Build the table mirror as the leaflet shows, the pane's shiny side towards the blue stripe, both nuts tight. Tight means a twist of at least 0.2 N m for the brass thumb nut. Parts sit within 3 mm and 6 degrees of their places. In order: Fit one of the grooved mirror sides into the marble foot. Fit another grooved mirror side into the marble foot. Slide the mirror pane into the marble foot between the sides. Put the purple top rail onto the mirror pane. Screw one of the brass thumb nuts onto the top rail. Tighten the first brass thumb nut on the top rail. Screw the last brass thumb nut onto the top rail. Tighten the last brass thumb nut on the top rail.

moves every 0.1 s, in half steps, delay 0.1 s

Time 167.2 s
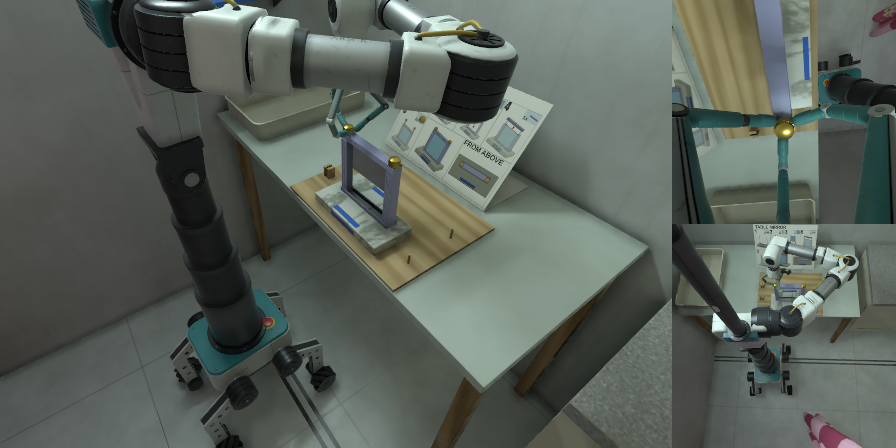C543 R505623457500600501402500482028t500481667i518510667m481509668e541551377

R496498502500350500500t500498500m499501500
R496498502500350500500m501501500e499490497
R495498501501350498500t500498501
R495498501501350498500
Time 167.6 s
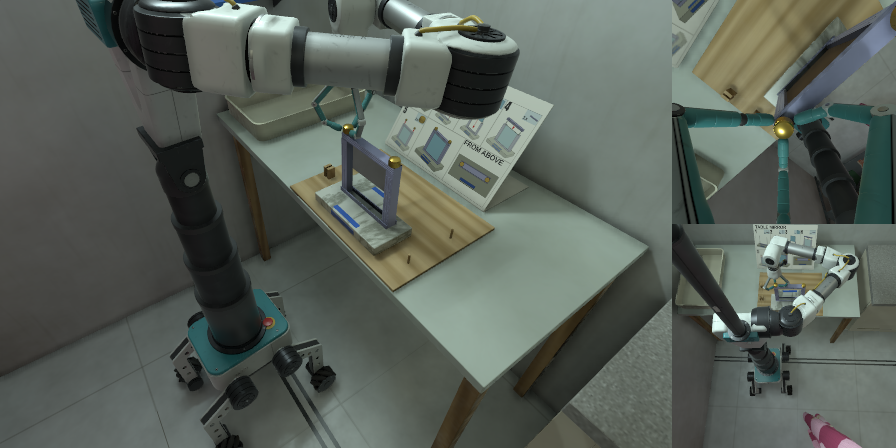C543 R505623458500600500453500412030t500479667i519511667m481511668e541549377

R496498500501348498500
R496498500501348498500
R497498501500350500500e499494495
R496498500500350500500
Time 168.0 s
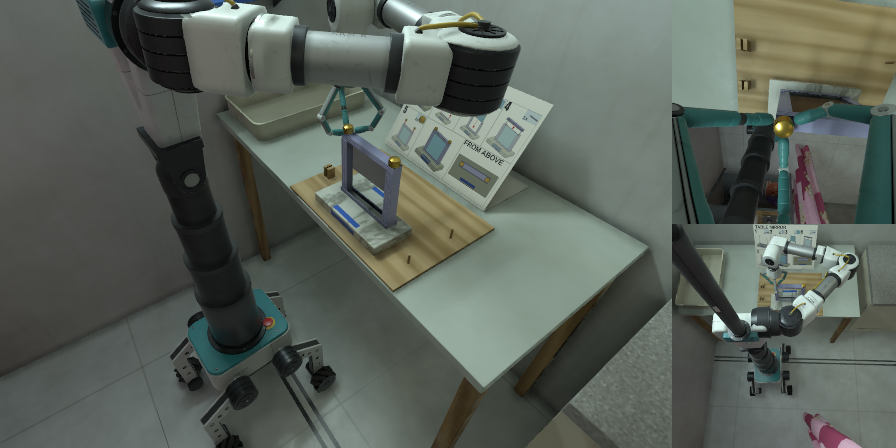C543 R505623458500600501540501408031t500478668i519511667m481511668e541549377

R496498500499350497500
R496498500501350498500
R496498500501350498500e500490488
R498498499500350500500
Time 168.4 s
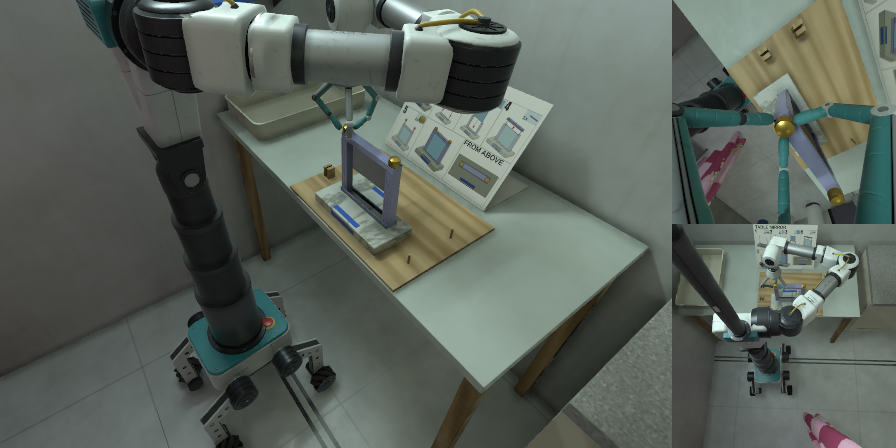C543 R504623457500600501599500484031t500478668i519511667m481511668e541548377

R498498499500350500500
R498498499498350499500
R497498498500350500500
R497498501501348498500e499494490
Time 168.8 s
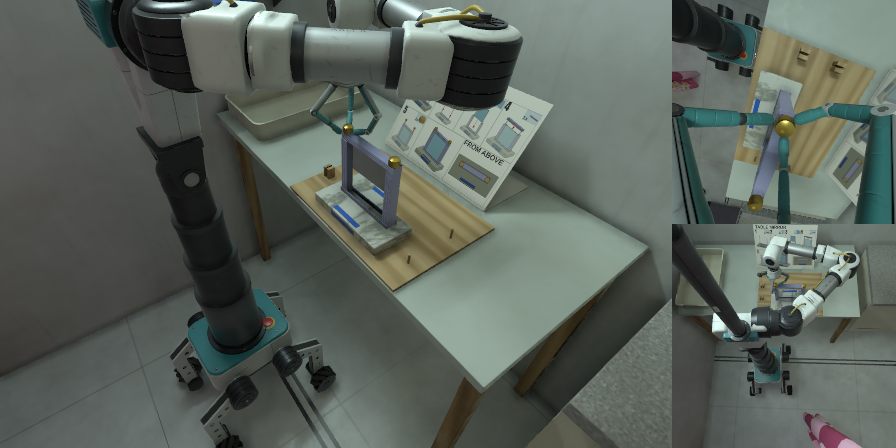C543 R505623457500600501574500567031t500478668i519511667m481511668e541547377

R497498501501348498500t500503500i498499500m503499500
R497498501499350497500t500505500i496498500m505498500
R497498501498358499500t500505500i496498500m504498500
R497498501498400499500t500505500i496498500m504497500
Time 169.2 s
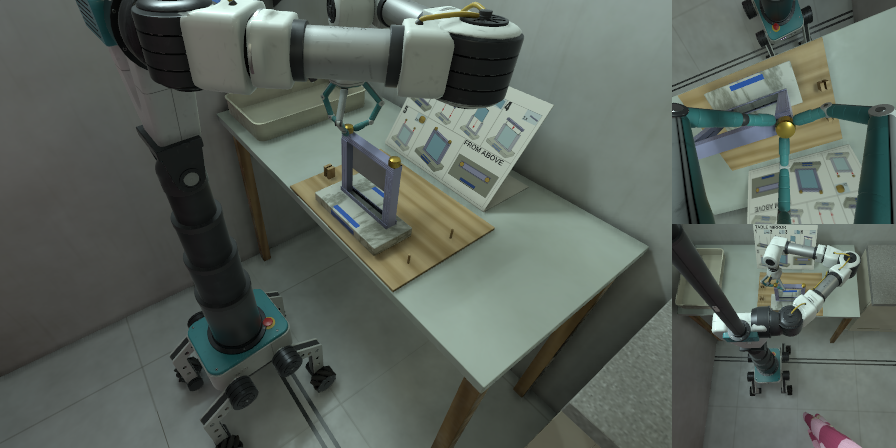C543 R505623457500600501506499600023t500483668i516509667m484509668e541546377

R497498501500446500500t500505500i501500500m500500499
Rt500501499i499499499m502500499
Rt500502497i496496497m505498497
Rt500503497i493495497m508497497
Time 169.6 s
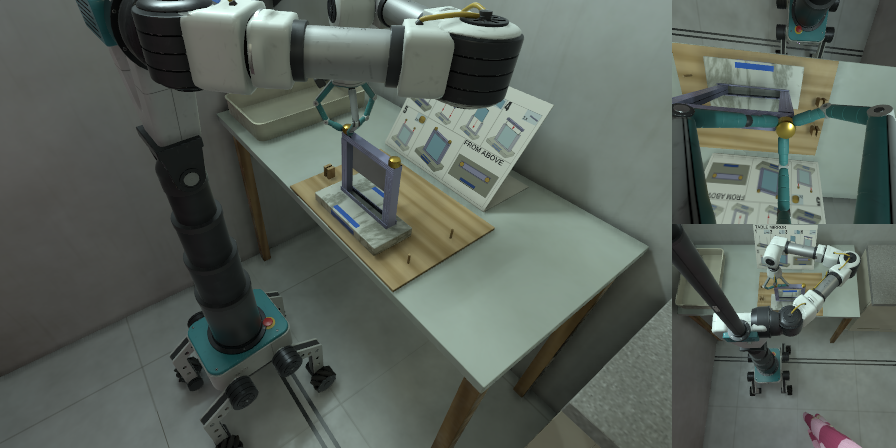C543 R505623457500600501482499598021t500485667i516509667m484508667e541546377

R497496501500510500500i494496497
R496496500500550500500m507498497
R496498500500598500500e499498495
R496498500500632500500i493498497
